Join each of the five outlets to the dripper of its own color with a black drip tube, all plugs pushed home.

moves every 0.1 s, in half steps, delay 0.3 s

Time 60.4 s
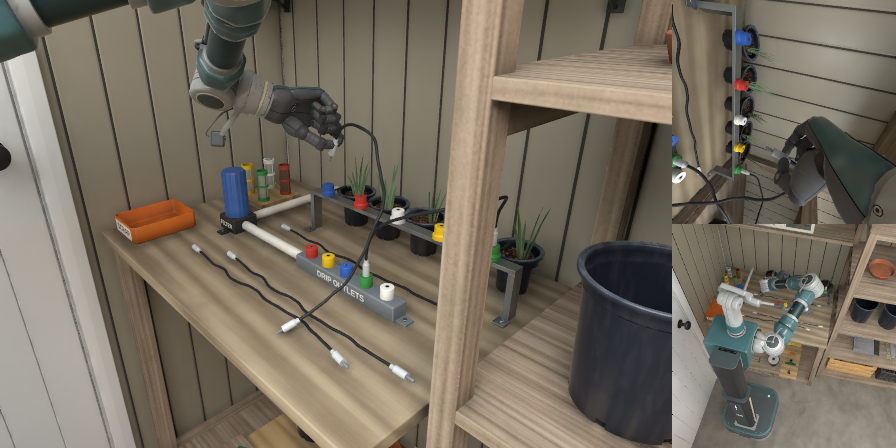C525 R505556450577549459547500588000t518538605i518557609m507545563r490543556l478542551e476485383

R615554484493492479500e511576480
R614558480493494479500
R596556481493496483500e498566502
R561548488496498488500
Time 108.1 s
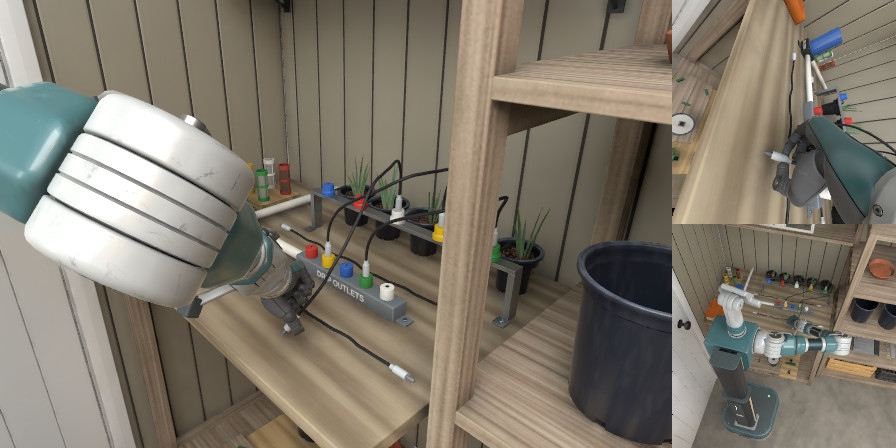C525 R485615410543590511476500597002t517533606i519556608m506543574r490540566l478539559e472525315

Rm500500497l500500498
Rt502512494m500500497r500500497l500500498
Ri499488493m500500497l500500498
Rt502507497i499493496m500500499r500500499l500500499
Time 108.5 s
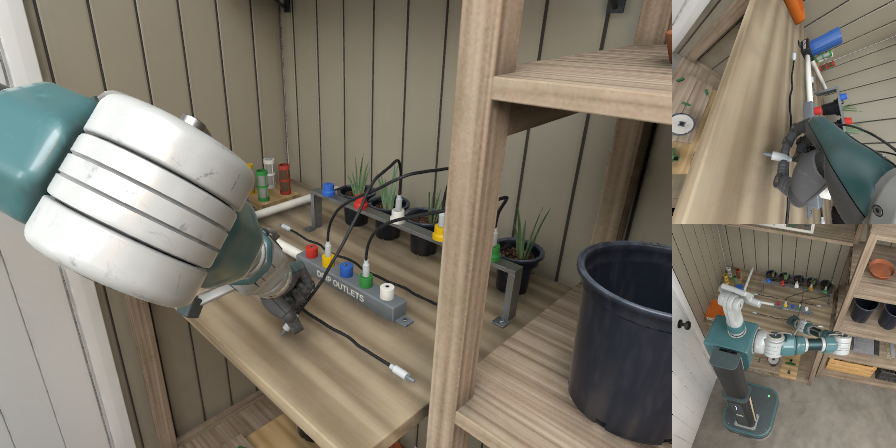C525 R485615410543590511476500597000t517535605i522555607m506543570r490540562l479540556e472525315

R496498501t500499500i501500500m500500502r500500502l500500501
R494496499i502501500r500500502
Rt500498500
R496496499t500498499i500501499
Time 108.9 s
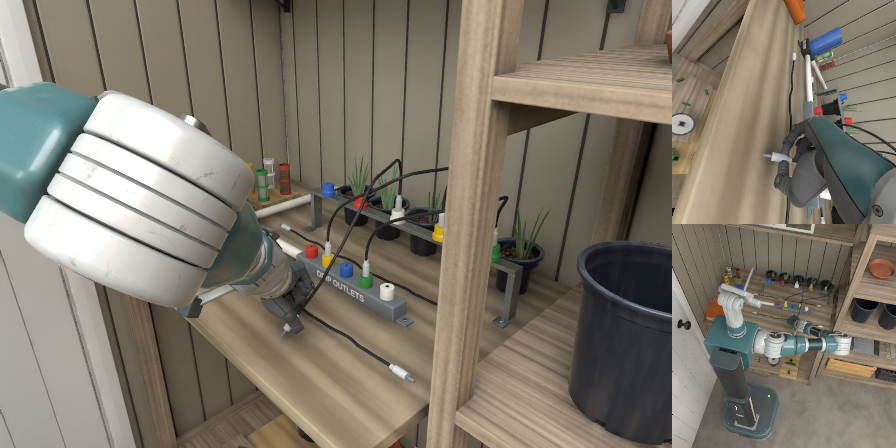C525 R485615410543590511476500597000t516535606i520555608m506543566r490540559l479540554e472525315

Rt500497500i500503499
Rt500496500i500505500l501500501
Rt500498500i499505500m500500502r500500501
Rt501501500i498503500m500500503r500500502l500499502
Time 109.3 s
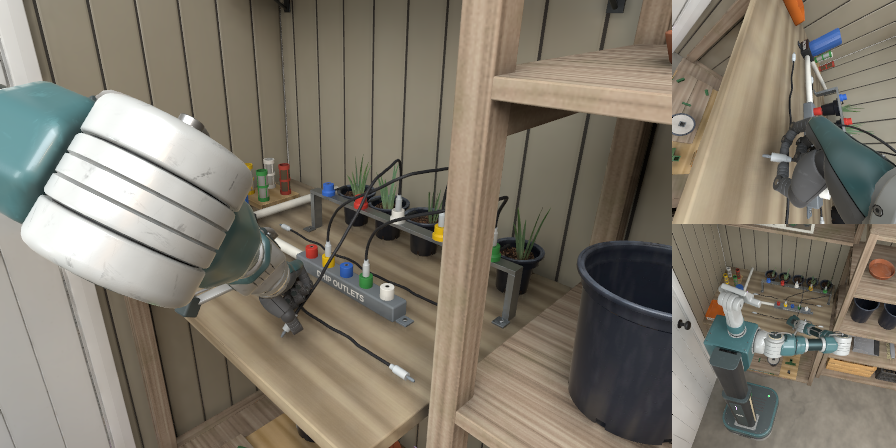C525 R485615410543590511476500597003t517532606i522557608m506543569r490540561l479540555e472525315

Ri497501500m500500504r500501503l500499502
Ri497500500r500501503
Ri497499500m500500502r500500503l500500503
Rt500505500i499496500
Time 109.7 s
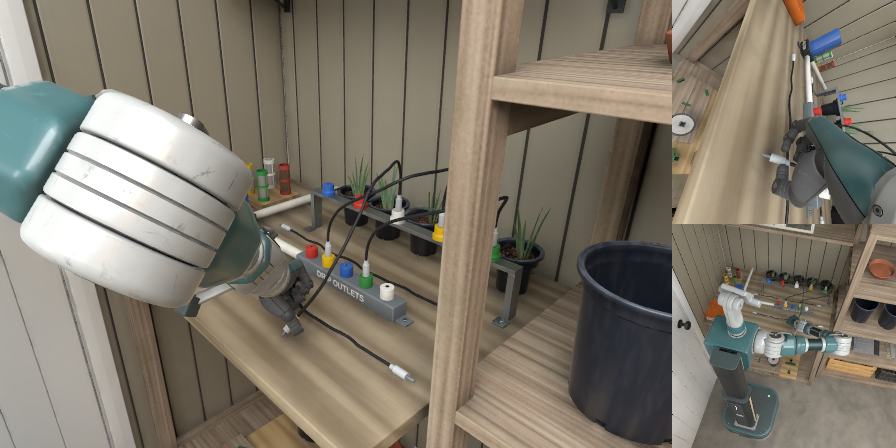C525 R485615410543590511476500597008t517530606i521563607m506543571r490540562l479539556e472525315

Ri500496500
Ri500495500
Ri500495500
Rt500498500i500499500
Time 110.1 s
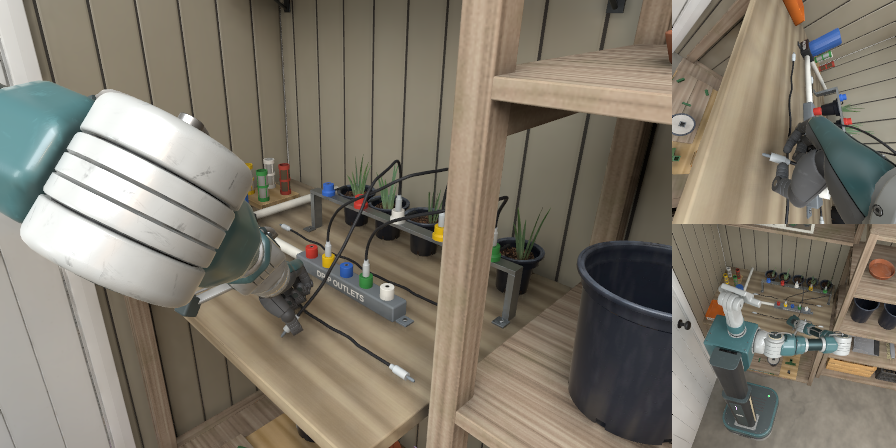C525 R485615410543590511476500597005t517532606i518562608m506543574r491540566l479539559e472525315

Rt501504497i501495497m500501499r499501498l500500498
Rt501509495i502491494m500500497r500500497l501500497
Rt501511494i502489494m500500497r500500497
Rt501512494m500500497r500500497l501501497
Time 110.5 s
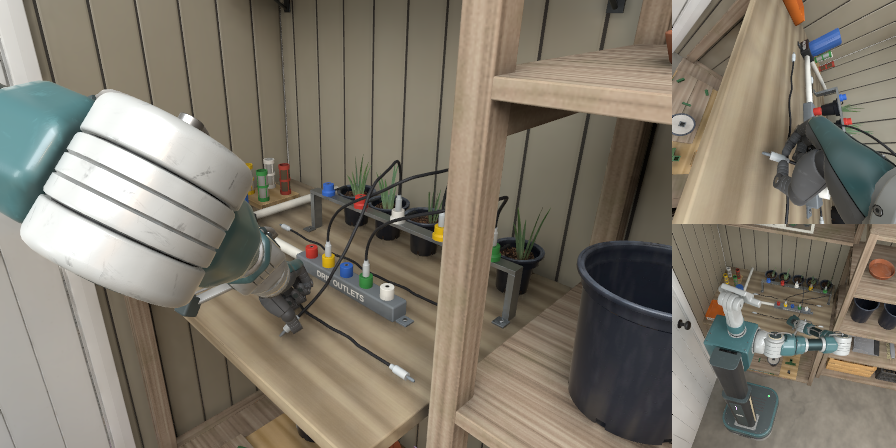C525 R485615410543590511476500597001t517535606i518557608m506543574r491540566l479539560e472525315

Rt501509496i502492496m500500497r500500497
Rt501506497i501494497m500500497r500500497l500500498
Rm500500497r500500497l500500498
Rt501507496i501493496m500500497l500500498
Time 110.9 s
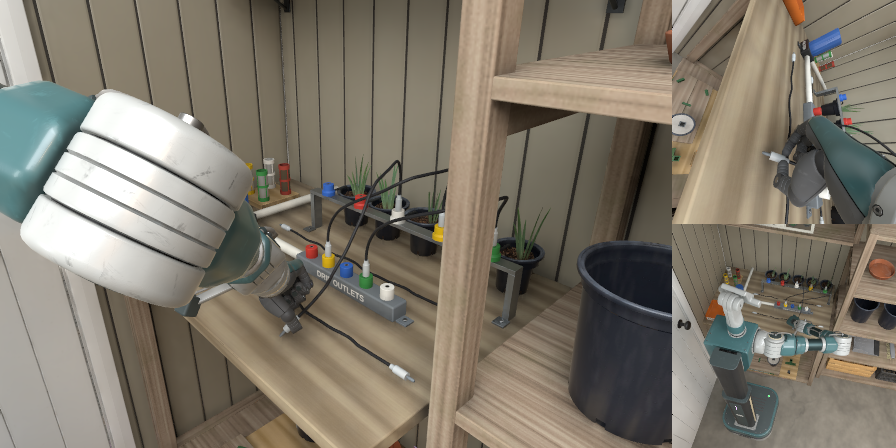C525 R485615410543590511476500597000t517535606i518557608m507543570r490540563l479539556e472525315

R496498501t501512494i502489494m500500497r500501498l500501498
R496494501t502515491i503486491
R498486500t502516491m500501498r500501498l500501499
R498480500i503485490l500501499
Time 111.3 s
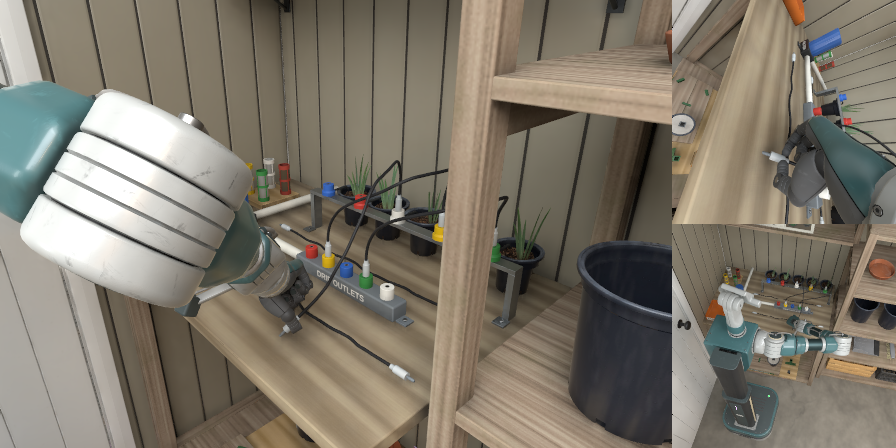C525 R485615410543590511476500597000t517535606i518557608m507543566r490540559l479540554e472525315

R500458502500500498500r499501498l500501499
R505434503501498494500t502516490i503485491m500501499l500501499
R523426506505490483500
R542438512509482470500
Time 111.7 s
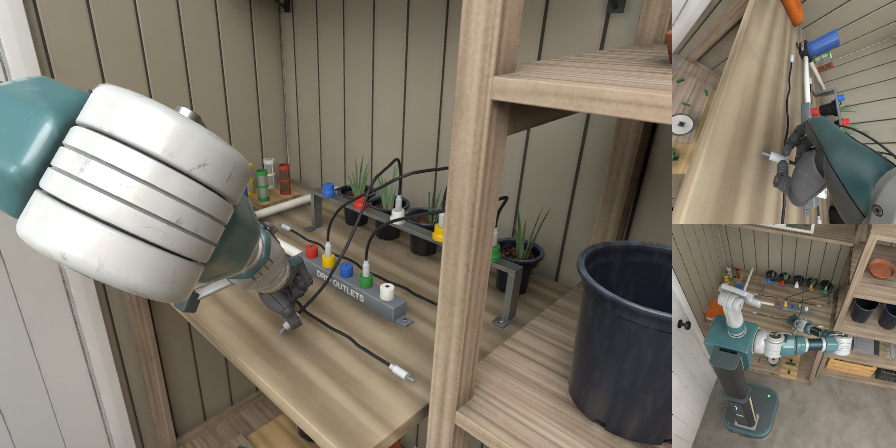C525 R485612410543590511476500597001t517535607i519557608m507544564r490541557l478541552e472523314

R557452515514476461500
R560462519516476459500
R560472519518476459500t502518489i503484490r500501500
R560478519520476460500i503484489
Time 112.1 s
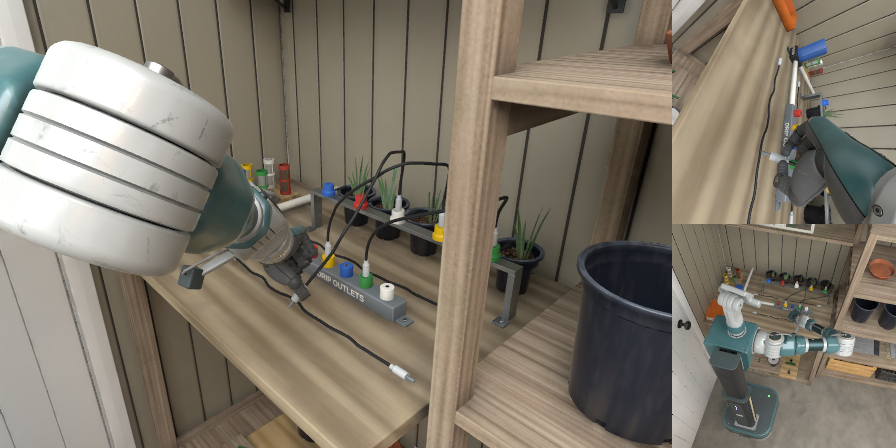C525 R490599411552584517470500595001t517535607i518557608m507545563r490542556l478542551e471518310

R553486516521478466500t503519488i504483488
R545492513518482473500t503521486i504481486
R540496512514486475500
R550502518518484473500
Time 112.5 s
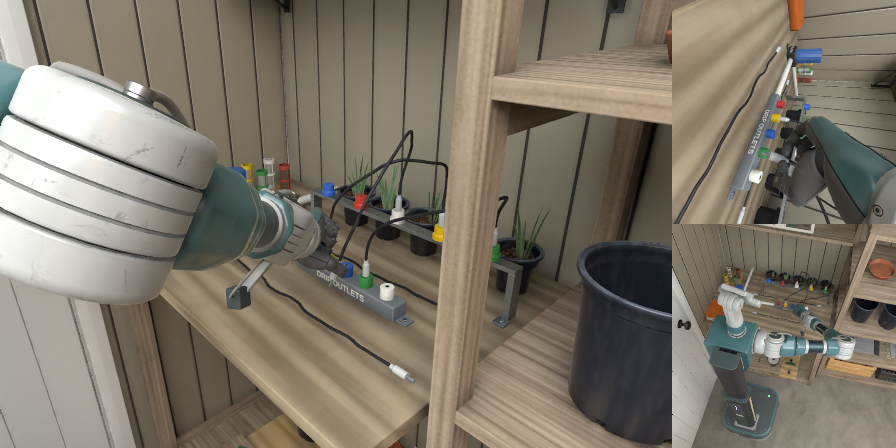C525 R503592416569563537453500588001t518535607i519557608m507545563r490542556l478542551e469521308

R563514525523480468500
R562526521520484473500
R545526517514492484500t503523484i505480485
R523516515507496493500t503524483i505478484
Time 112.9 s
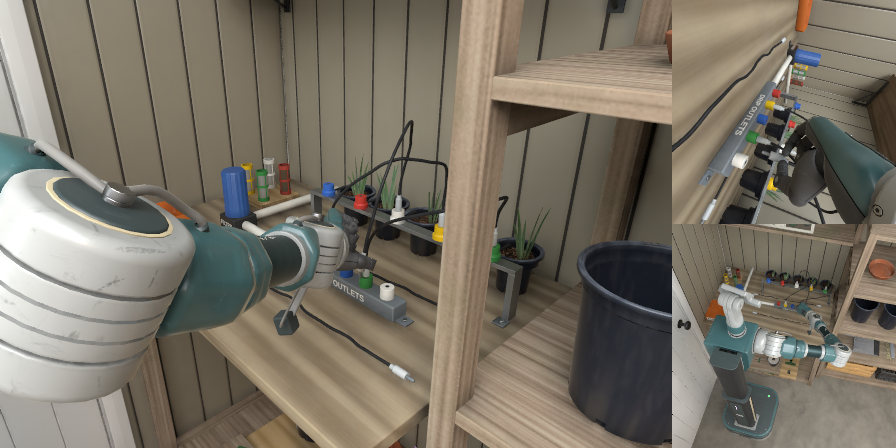C525 R513591420573544552442500581001t518535607i518557608m507545563r490543556l478542551e464535307

R508506511503498495500
hold
hold
hold
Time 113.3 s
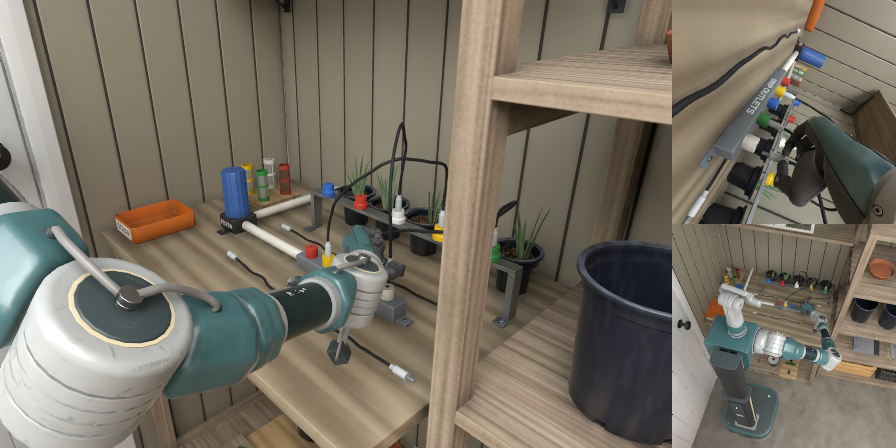C525 R523596424573529562435500576001t517535607i518557608m507545563r490543556l478542551e460551314

hold
R498498500
R496500501500500502500
R489504498499500506500
R485508496500500510500
R488510498499500508500
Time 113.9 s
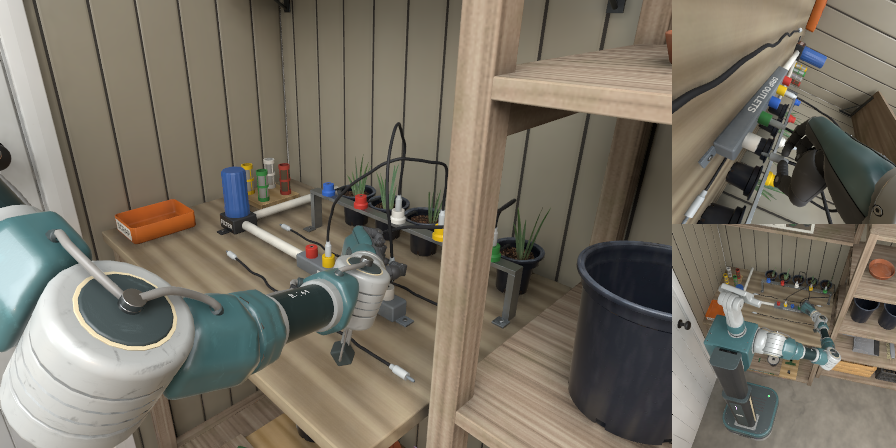C525 R524595424573527563435500576001t517535608i519556609m507545563r490543556l478542551e460552315

R492512501
R497508505
R501504506
R501500506
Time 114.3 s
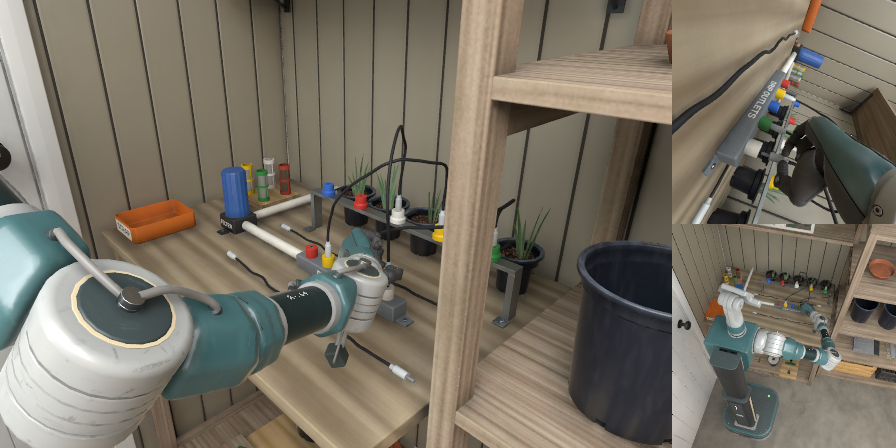C525 R522597424571531563435497576001t517535608i519556609m507545563r490543556l478542551e460551314

R499502504
R498504500
R496506499t504526480i505478482
R496506499t504528477i506475479
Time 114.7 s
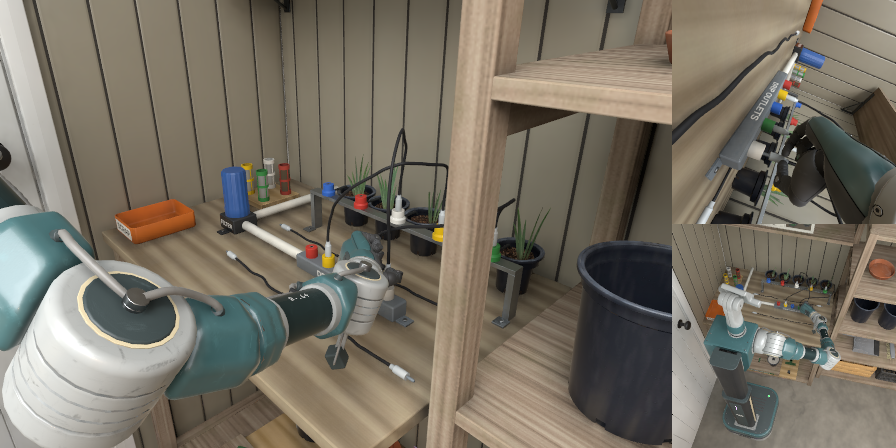C525 R522598425571532563435497576001t517535608i519556609m507545563r490543556l478542551e460552316

Rt505530474i507473476
Rt505531472i507472474
hold
R498506498
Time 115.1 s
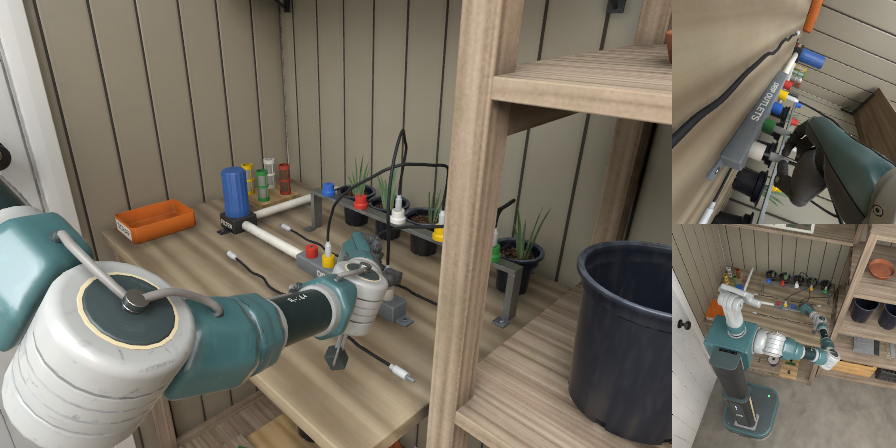C525 R522599424571531563435497576001t517535607i519556609m507545563r490543556l478542551e460552316

R499512496
R501518492t506529474i508470472
R502522489t506527477i509468470
R501526492t506523482i509466468
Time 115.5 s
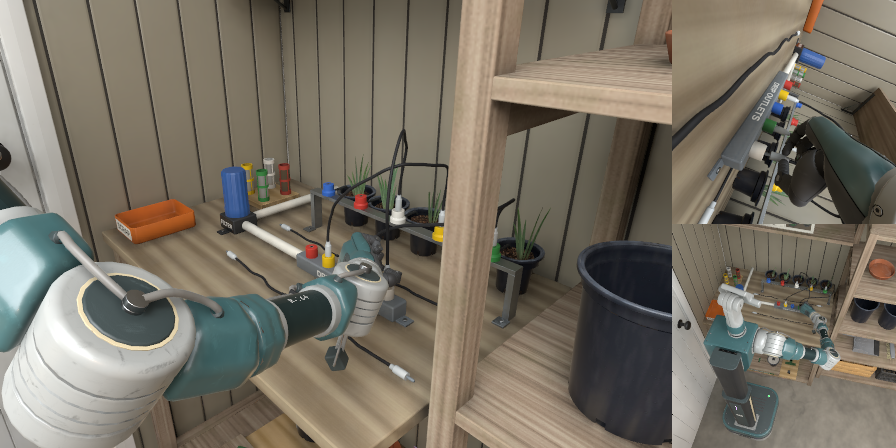C525 R522599424571531563435497576000t517537606i518558609m507545563r490543556l478542551e460553316

R501530494t506521486
R503530493t505515493i508471476
R503516493t502505506i504482488
R501512496t501501509i503488493m500499501
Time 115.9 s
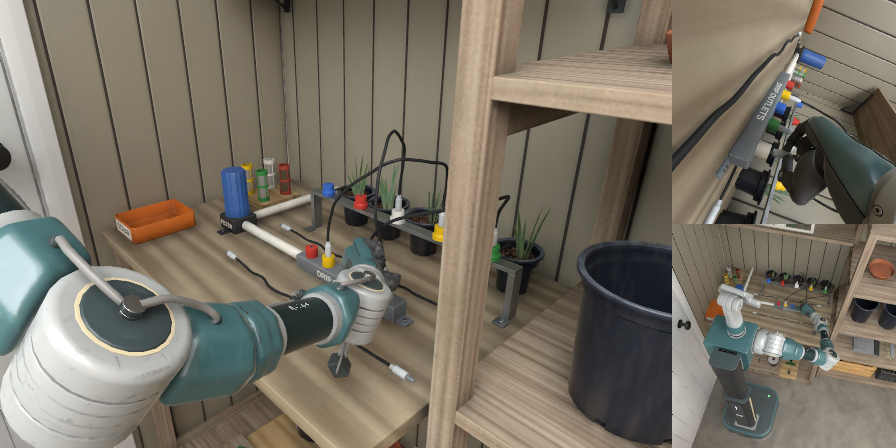C525 R523601423571531563435496576000t517550596i519556607m507545563r490543556l478542551e459554316

Rt500494512i501495498m500499503r500500502l501499502
R499500504500500500500t501499508i503489491m500499503r500499503
Rt501501506i503487489
Rt501501506
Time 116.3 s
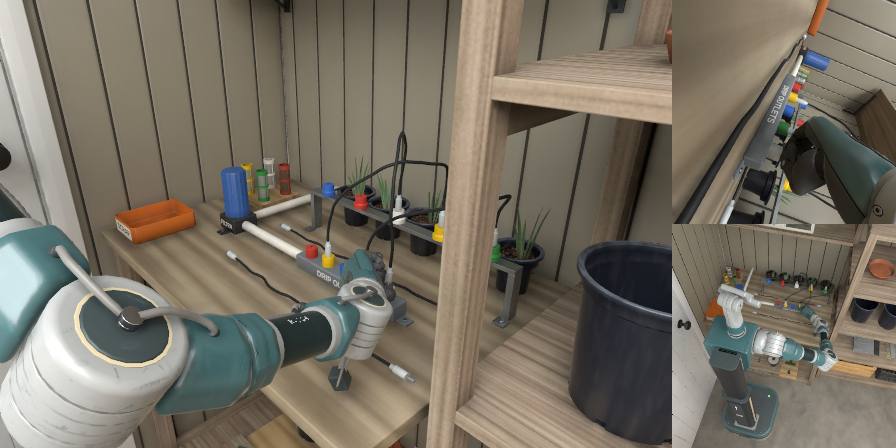C525 R523605422571531563435496576000t519556592i520547606m507545563r490543556l478542551e458556317

Rt501500507i503488490m500500501l500500501
Rt501499507i503489491
Rt500498508i502491492m500501498r500501497l500501498
Rt500496509i502492494m500500497
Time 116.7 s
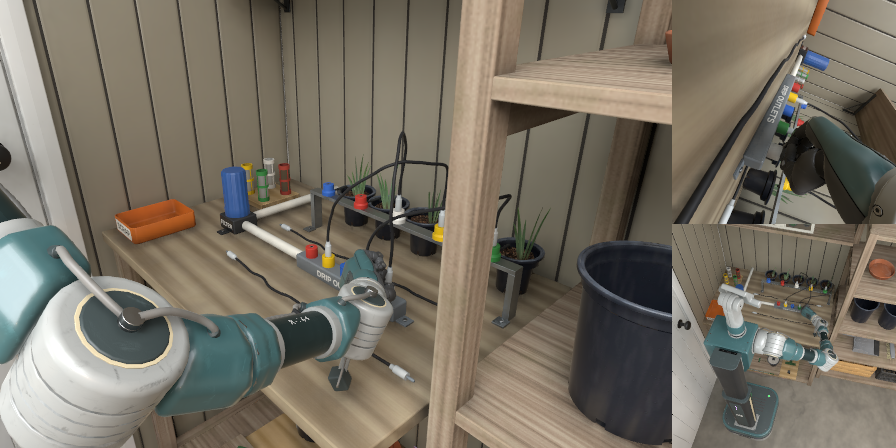C525 R523605422571531563435496576000t519556592i520547606m507544565r490542559l479541553e458556317

Rt500495510i502494495m500500497
Rt500493510i501496496m500500497r500501498l500501498
Rt500492511i501497497r500501498
R499500504t499490512i500500499m500501497r500501498l500501498
